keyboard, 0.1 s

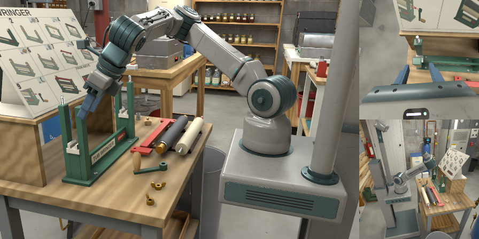R -234 244 737, -50 86 6, 13 0 99, 52. Base. Camera 461, 1 34 94, 100 -2 0

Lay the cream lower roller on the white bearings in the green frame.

> d19 f5 w20 q6 l4
